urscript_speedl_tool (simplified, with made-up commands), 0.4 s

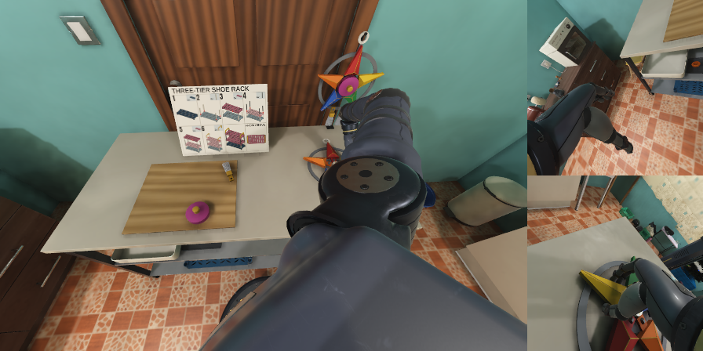R 401 607 554, -1 100 0, 35 0 -94, 47, tips 16 13 124, 24 73 125, 6 77 125, -10 42 56, -22 42 51. L -464 436 -180, 0 100 0, 76 0 -65, 96, tips 15 12 123, 21 -106 124, 4 -106 125, -13 -107 122, -28 -104 102. Base. Head -49 52. Camera 625, 0 79 61, 100 0 0

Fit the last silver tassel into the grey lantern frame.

right: speedl(in_tool([-0.003, 0.001, -0.051, 0.00, 0.00, 0.00]), a=5)
right: rq_move(129)
right: set_thumb([-0.002, 0.009, 0.000])
right: set_index([0.000, 0.008, 0.000])
right: set_middle([0.000, 0.000, 0.000])
right: set_ring([0.001, -0.003, 0.013])
right: set_little([0.001, -0.005, 0.010])
left: speedl(in_tool([0.000, 0.000, 0.000, 0.00, 0.00, 0.00]), a=5)
left: rq_move(0)
left: set_thumb([0.000, 0.000, 0.000])
left: set_index([0.000, 0.000, 0.000])
left: set_middle([0.000, 0.000, 0.000])
left: set_ring([0.000, 0.000, 0.000])
left: set_little([0.000, 0.000, 0.000])
set_base([0.000, 0.000, 0.000])
set_head([0.00, 0.00])
